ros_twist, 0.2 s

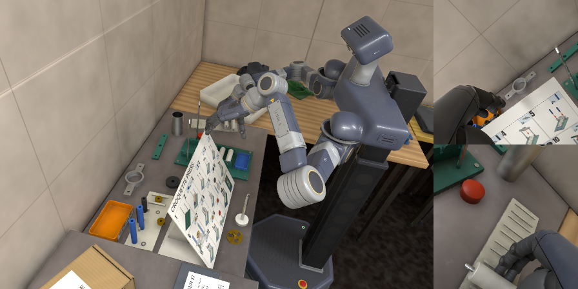R 508 -268 847, -17 -3 -99, 96 21 -17, 19, tips 15 29 124, 24 62 125, 6 62 125, -10 40 60, -21 40 54. L 437 228 1142, 0 0 -100, -100 0 0, 96, tips 15 12 123, 21 -106 124, 4 -106 125, -13 -107 122, -28 -104 102. Base. Camera 343 1035 1744, 12 -77 -63, -97 -23 10

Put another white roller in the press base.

right_twist: {linear: {x: 0.000, y: 0.000, z: 0.007}, angular: {x: 0.00, y: 0.00, z: 0.00}}
right_gripper: {position: 0.004}
right_thumb: {thumb_x: 0.000, thumb_y: 0.000, thumb_z: 0.000}
right_index: {index_x: 0.000, index_y: 0.000, index_z: 0.000}
right_middle: {middle_x: 0.000, middle_y: 0.000, middle_z: 0.000}
right_ring: {ring_x: 0.000, ring_y: 0.002, ring_z: -0.007}
right_little: {little_x: -0.002, little_y: -0.001, little_z: -0.005}
left_twist: {linear: {x: 0.000, y: 0.000, z: 0.000}, angular: {x: 0.00, y: 0.00, z: 0.00}}
left_gripper: {position: 0.096}
left_thumb: {thumb_x: 0.000, thumb_y: 0.000, thumb_z: 0.000}
left_index: {index_x: 0.000, index_y: 0.000, index_z: 0.000}
left_middle: {middle_x: 0.000, middle_y: 0.000, middle_z: 0.000}
left_ring: {ring_x: 0.000, ring_y: 0.000, ring_z: 0.000}
left_little: {little_x: 0.000, little_y: 0.000, little_z: 0.000}
cmd_vel: {linear: {x: 0.000, y: 0.000}, angular: {z: 0.00}}
